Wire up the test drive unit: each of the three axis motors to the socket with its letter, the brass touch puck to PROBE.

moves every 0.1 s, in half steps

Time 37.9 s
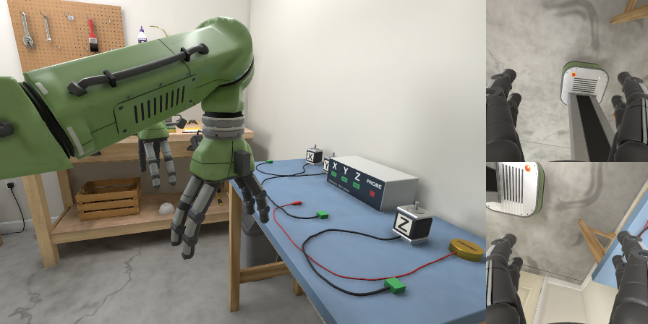C516 R494552342500600502576498564126t518426647i518574647m482574647r482426647e441506286 L445552403504600499554497416126t518574647i518426647m482426647r482574647e382506359

R499498498 L499498498
hold
Re501498502 Le504514502
hold
hold
hold
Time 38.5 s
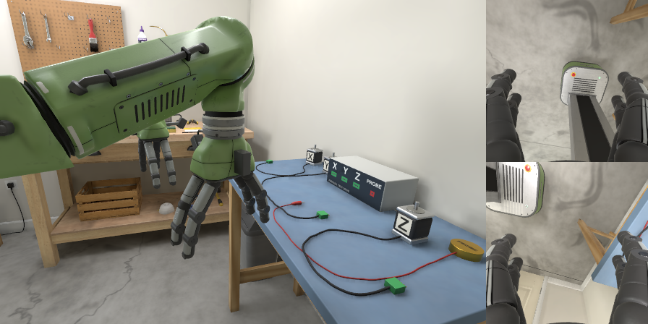C516 R494552342500600502576498565126t518426647i518574647m482574647r482426647e441505286 L445552403504600499554497416126t518574647i518426647m482426647r482574647e382508359

hold
hold
B504503499
B510507498
B517513496
B524518495
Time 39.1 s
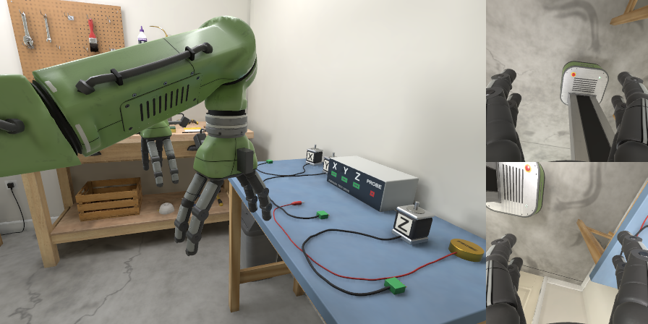C516 R495551344500600503577498564126t518426647i518574647m482574647r482426647e443505290 L447551405504600500554498416126t518574647i518426647m482426647r482574647e385508363

B530523493
B536526492
R501502504 B542530491
B547534490
B551537489
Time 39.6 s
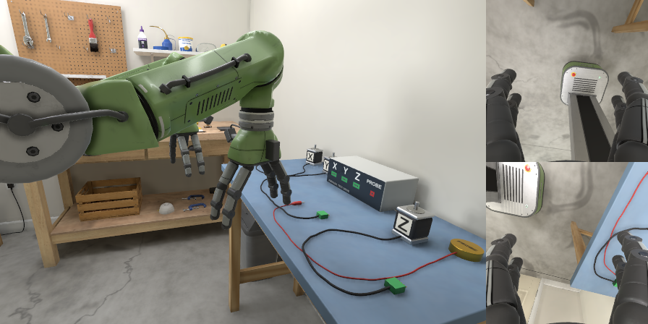C516 R508552363500600503579498562126t518426647i518574647m482574647r482426647e453506309 L461552425504600499551497414126t518574647i518426647m482426647r482574647e397508384

B554539488
B556541488
B558543488
B560544487
B561544487
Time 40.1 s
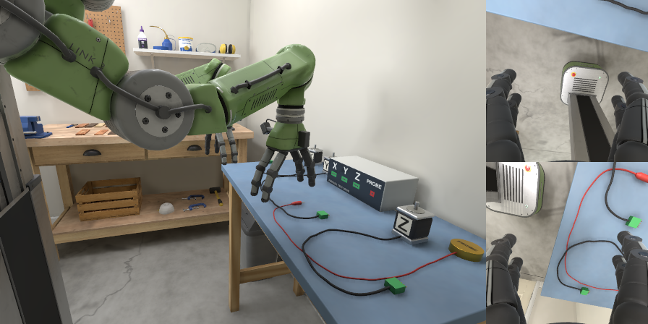C516 R527552390500600502581498558126t518426647i518574647m482574647r482426647e470506338 L484552454504600499547497412126t518574647i518426647m482426647r482574647e418508416

B560544487
B559543487
B556541487
B554539488
B550537490
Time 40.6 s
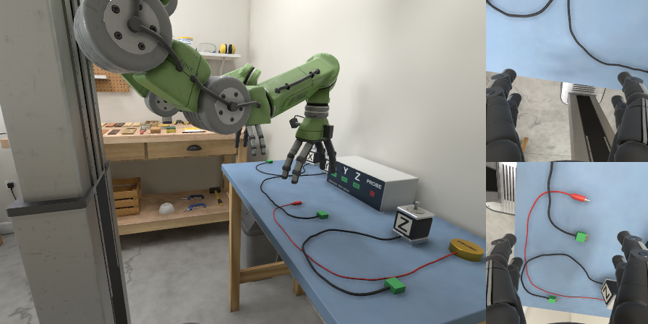C516 R548552416500600502584499554126t518426647i518574647m482574647r482426647e489506367 L508552483503600498543497410126t518574647i518426647m482426647r482574647e440508447

L496498495 B546534490
B540530491
B535525492
B529521494
B522516495
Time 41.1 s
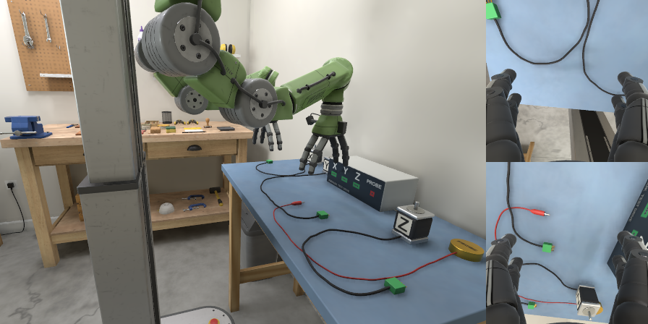C516 R563552433500600502585499552126t518426647i518574647m482574647r482426647e502506386 L525552501503600498541497409126t518574647i518426647m482426647r482574647e456508467

B515512497
B509506498
hold
hold
hold
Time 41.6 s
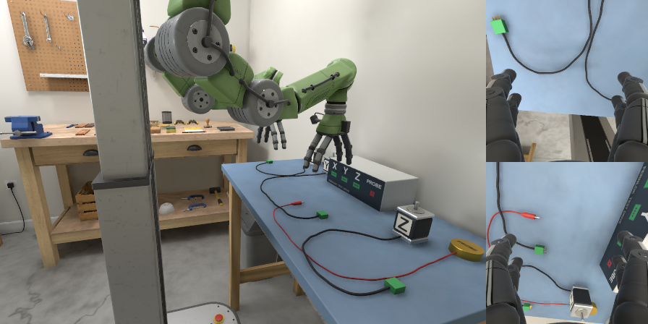C516 R566552437501600502586498551126t518426647i518574647m482574647r482426647e505506390 L528552505503600498540497408126t518574647i518426647m482426647r482574647e459508471

hold
hold
hold
R510500483502490496500t500505500i500495500m500495500r500505500 L502502486499482498500t500495500i500505500m500505500r500495500
R519500459505478489500t500510500i500490500m500490500r500510500 L504502468499464498500t500489500i500511500m500511500r500489500
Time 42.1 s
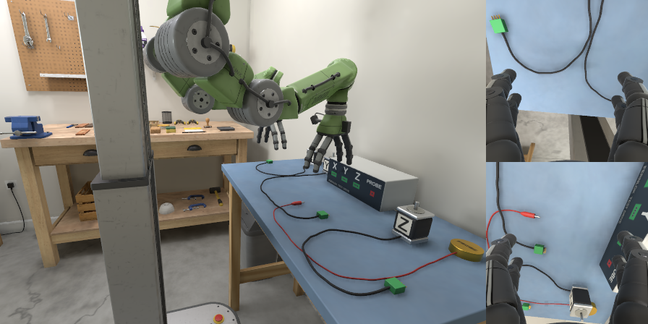C516 R567552436501600503585497553126t518427647i518573647m482573647r482427647e505506389 L529552504504600498544497410126t518573647i518427647m482427647r482573647e459508471

R533500429505468484500t500512500i500489500m500489500r500511500 L507504445500452497500t500488500i500512500m500512500r500488500
R541500411503464480500t500510500i500489500m500489500r500511500 L511506427500444497500t500490500i500511500m500511500r500489500
R545500398498460484500t500507500i500489500m500489500r500511500 L516510414499438496500t500493500i500511500m500511500r500489500
R541502393493458487500t500505500i500489500m500489500r500511500 L519512410496432495500t500495500i500511500m500511500r500489500
R534500391490454493500t500505500i500489500m500489500r500511500 L519514410495426494500t500495500i500511500m500511500r500489500
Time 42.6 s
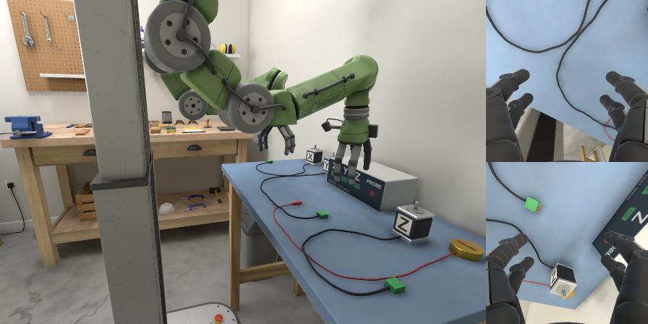C516 R578552413513599507562487578097t518442647i518555647m482555647r482445647e500508382 L532554486507600501582495443097t518558647i518445647m482445647r482555647e456513470

R522502388486452498500t500506500i500489500m500489500r500511500 L519512410494422495500t500494500i500511500m500511500r500489500
R511500386486452505500t500507500i500489500m500489500r500511500 L519512410493420493500t500493500i500511500m500511500r500489500
R500500384487450512500t500508500i500489500m500489500r500511500e509474486 L517512408493416493500t500492500i500511500m500511500r500489500
R490500384489450513500t500508500i500489500m500489500r500511500e507468485 L516512409491414491500t500491500i500512500m500512500r500488500
R481502385491450511500t500509500i500489500m500489500r500511500 L516510409491412491500t500491500i500511500m500511500r500489500
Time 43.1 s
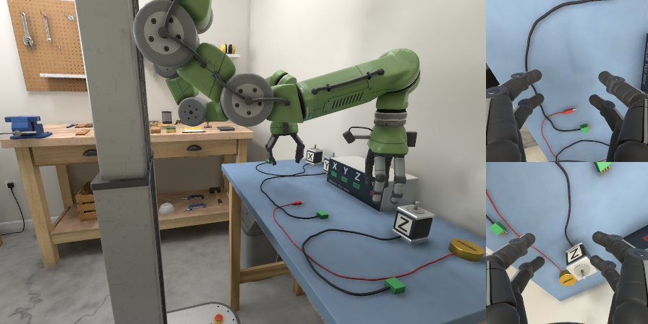C516 R581553384506600502522497597071t518453647i518539647m482539647r482461647e501503377 L538558462511599503599488511071t518547647i518461647m482461647r482539647e458519471

R470502388494452509500t500509500i500495500m500495500r500505500 L517510408489412491500t500491500i500505500m500505500r500495500
R464500390495454506500t500509500i500495500m500495500r500505500 L517510408489412491500t500491500i500505500m500505500r500495500
R458500395496458505500t500511500 L517512411487412489500t500493500i500501500m500501500r500499500
R458500402498462504500t500512498i500480495m500480495r500520495 L517512411486414491500t500488498i500521495m500521495r500479495
R465500424500466503500t500502500i500498500m500498500r500502500 L517512411486418491500t500498500i500501500m500501500r500499500
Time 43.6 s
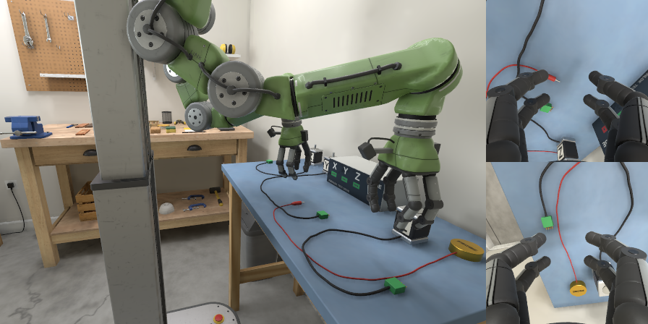C516 R572553356501600501483499599046t518468647i518529647m482529647r482471647e497499374 L543561439517598505561486578048t518534647i518470646m482470646r482530646e466522467

R474500447498472501500t500504499i500496499m500496499r500504499 L519512410486422491500t500494499i500506499m500506499r500494499
R486498473498484501500t500499501i500509502m500509502r500491502 L518516413486424491500t500501501i500491502m500491502r500509502
L518520420486428491500
L520532436487436492500
R498500504497500500500i500502500m500502500r500498500 L521544455487442492500
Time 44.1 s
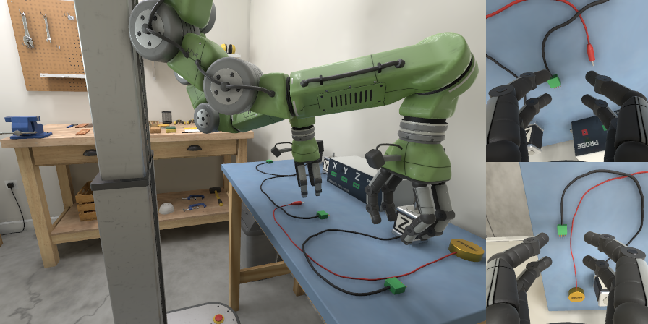C516 R569553349500600501471499596046t518469647i518531647m482531647r482469647e496498373 L549567417520598507500493600046t518531647i518470647m482470647r482530647e475522458

L516542478489448491500
L509532496490456493500
L504518505492474496500
L501506504496490498500
L498500504
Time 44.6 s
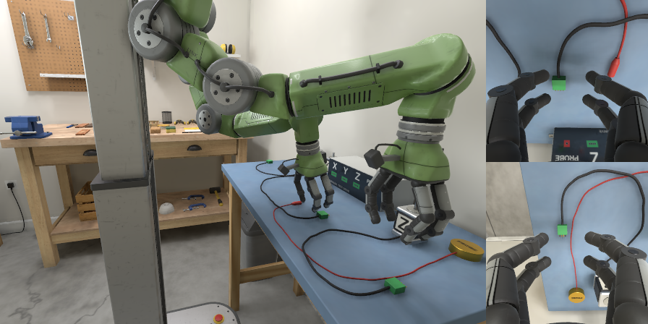C516 R569553349500600500470500596046t518469647i518531647m482531647r482469647e496498373 L552574414522597507470500595047t518531647i518469647m482469647r482531647e477522456

hold
hold
hold
R496496501 L497498502
hold
hold
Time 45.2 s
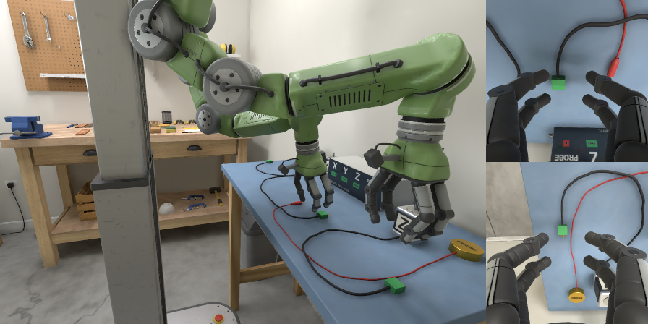C516 R569553349500600500471500596046t518469647i518531647m482531647r482469647e496498373 L551574415523597507470500595047t518531647i518469647m482469647r482531647e476522456

R497498502 L497498502
hold
hold
L504516492497500512500t500494500i500505500m500505500r500495500
L508532484494500522500
L510536483491500529500t500494500i500505500m500505500r500495500
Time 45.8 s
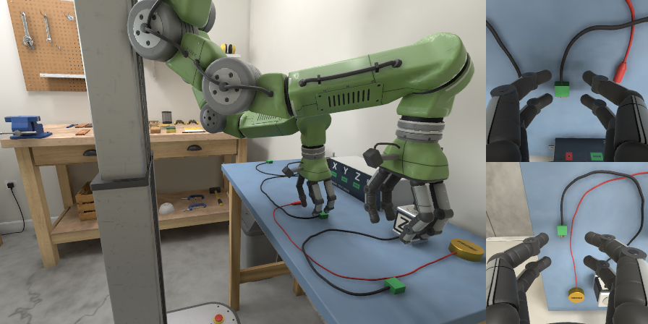C516 R569553349500600500471500596046t518469647i518531647m482531647r482469647e496498373 L552578412513599505470499595038t518526647i518473647m482473647r482527647e480521454

L506534488490500527500t500494500i500505500m500505500r500495500
L504522495492500520500t500494500i500505500m500505500r500495500
L498512501495500511500t500494500i500505500m500505500r500495500
Lt500494500i500505500m500505500r500495500
Lt500494500i500505500m500505500r500495500
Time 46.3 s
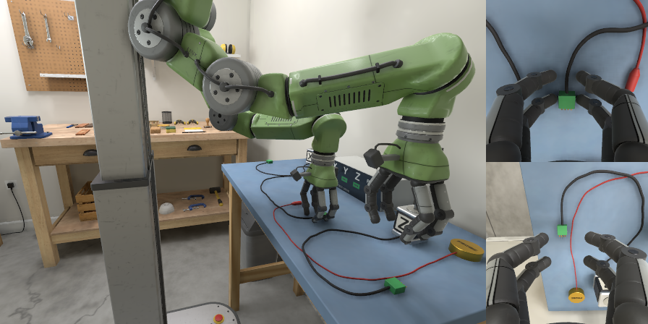C516 R569553349500600500471500596046t518469647i518531647m482531647r482469647e496498374 L553582411500600500470500595023t518518647i518479647m482479647r482520647e487518452

Lt500494500i500505500m500505500r500495500
Lt500494500i500505500m500505500r500495500
Lt500494500i500505500m500501500r500499500
Lt500494500i500505500
L498502501t500494500i500505500
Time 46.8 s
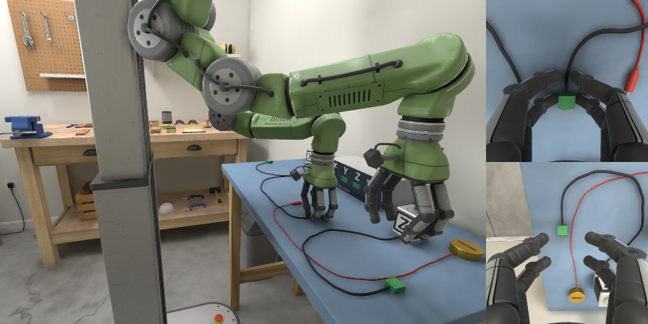C516 R569553349500600500471500596046t518469647i518531647m482531647r482469647e496498373 L553582411500600500470500595007t518509647i518486647m482481647r482519647e487518452

Lt500495500i500506500
Lt500495500i500506500
Lt500494500i500506500
Li500506500
Lt500495499i500507499
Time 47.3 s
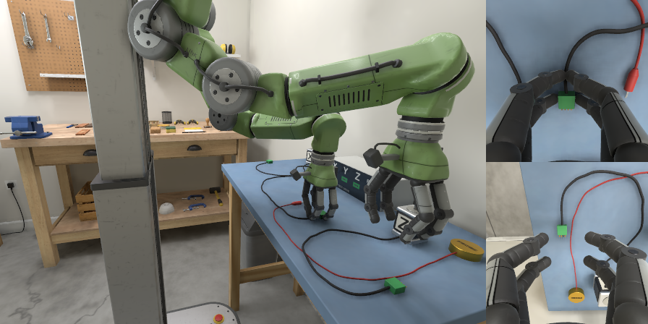C516 R569553349500600500471500596046t518469647i518531647m482531647r482469647e496498373 L553582411500600500470500595000t518504648i518491648m482481647r482519647e488518452

Li500508498
Lt500495498i500505498m500503499r500497499
Lt500477487i500530482m500529487r500471487
Lt500462471i500549458m500549465r500451465
Lt500454456i500557435m500558445r500443445
L497502502
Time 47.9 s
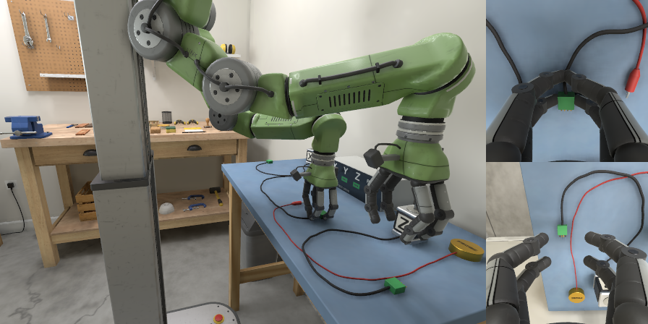C516 R569553349500600500471500596046t518469647i518531647m482531647r482469647e496498373 L553582411500600500470500595000t519501646i518492647m482483646r482515645e488518452

Lt499457458m500557446r500445447
Lt499458459r500445448
L497498502r500445449
L497484502i500556437
L498462501
L498434501495500494500
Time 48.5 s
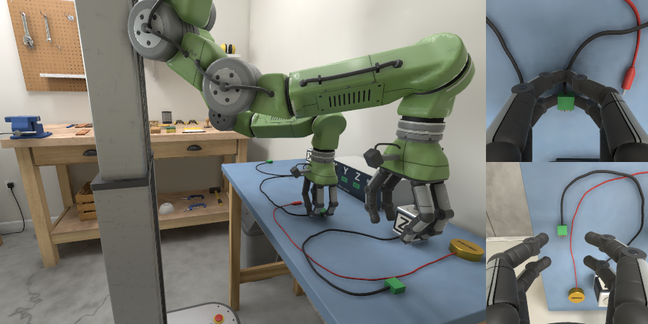C516 R569553349500600500471500596046t518469647i518531647m482531647r482469647e496498373 L553579411500600500470500595000t519502646i518493647m482483646r482515645e487518452

L497412502492500486500
L497402512488500479500
L500402524484500472500
L509420550484500467500
L520442575487498465500
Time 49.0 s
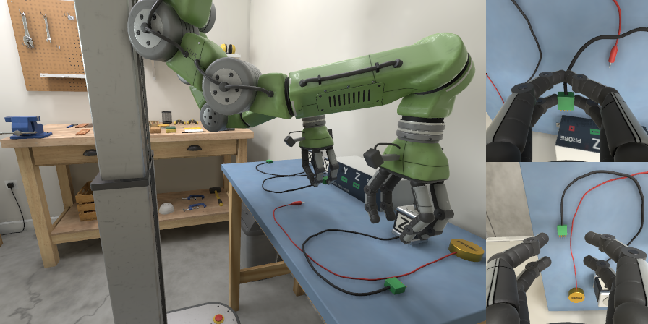C516 R569553349500600500471500596046t518469647i518531647m482531647r482469647e496498373 L554556416520597489472517594000t519501646i518493647m482483646r482515645e478521459

L525468593493498466500
L527488599498498470500
L528498600504498485500
L532504598510498500500
L535514589516498515500
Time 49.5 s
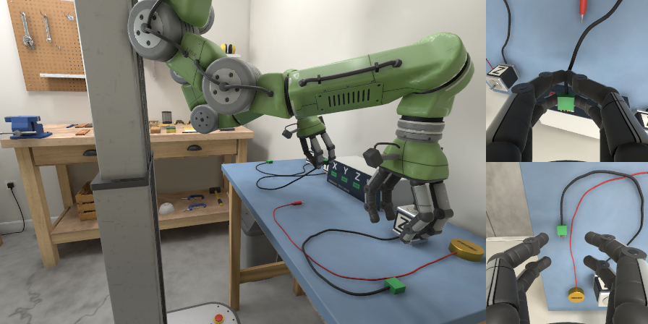C516 R569553349500600500471500596046t518469647i518531647m482531647r482469647e496498373 L562552440537592488474523594000t519501646i518493647m482483646r482515645e470524467

L536528577517498527500
L537542562515498534500
L535552549511500536500
L531558532507500534500
L524560520505500531500
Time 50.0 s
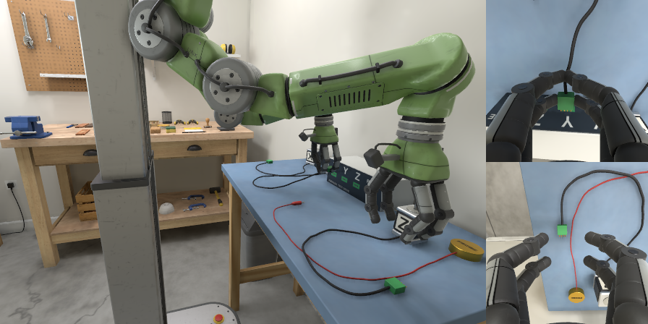C516 R569553349500600500471500596046t518469647i518531647m482531647r482469647e496498373 L571564456510600499470504595000t519501646i518493647m482483646r482515645e490518466

L517550510504500519500
L511538505501500509500
L504520502
hold
L498498501
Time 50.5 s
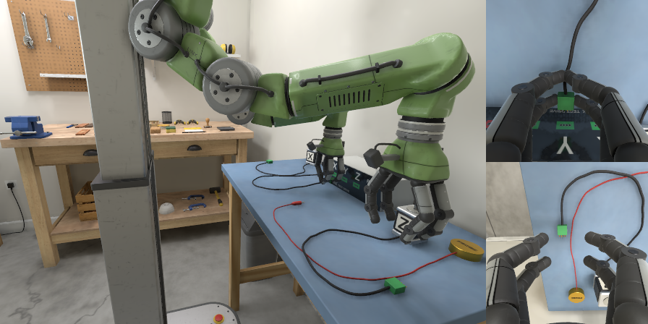C516 R569553349500600500471500596046t518469647i518531647m482531647r482469647e495498373 L574573457500600500470500595000t519501646i518493647m482483646r482515645e497515466

hold
L501498502
L512500506499502498500
L525500511496502498500
L532500514495504496500
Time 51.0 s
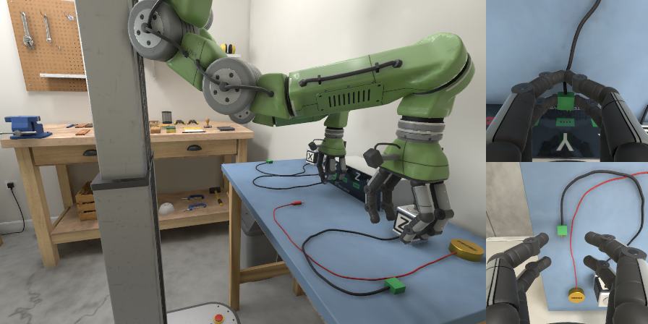C516 R569553349500600500471500596046t518469647i518531647m482531647r482469647e496498373 L577573458500600499471501596000t519501646i518492647m482483646r482515645e500514466

L531500512495504496500t499457460
L524498510
L517496507
L515496507
L517494507
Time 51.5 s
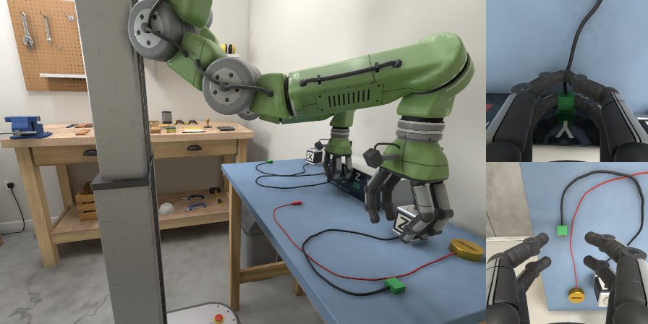C516 R569553349500600500471500596046t518469647i518531647m482531647r482469647e496498373 L582573460501600496472504596000t519501646i518492647m482483646r482515645e505511467

L520494508
L523494508
R501500502 L519494509
Lm500557447
hold
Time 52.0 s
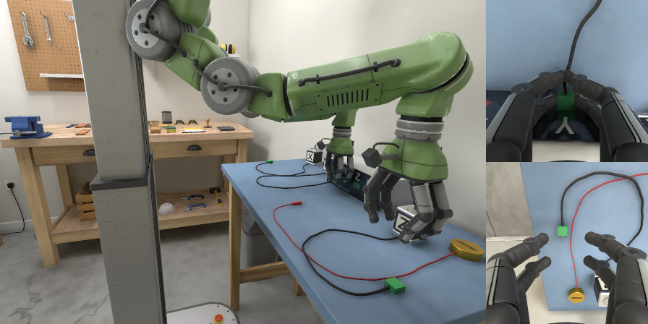C516 R568553349500600500471500596046t518469647i518531647m482531647r482469647e496498373 L584573460500600496472504596000t519501646i518492647m482483646r482515645e507510468

hold
hold
L509496506
L502496503
L498498501
L493500500
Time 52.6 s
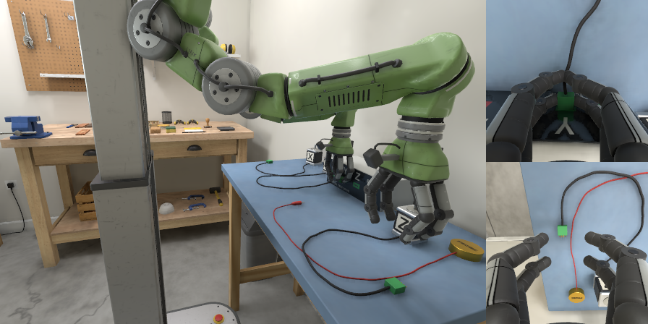C516 R569553349500600500471500596046t518469647i518531647m482531647r482469647e496498373 L584573460501600496472504596000t519501645i518492647m482483646r482515645e506511467

L493500500
L493500500
hold
hold
R494510499500500497500t500502500i500499500m500499500r500501500 Lt500458461i500556438m500557448r500446450
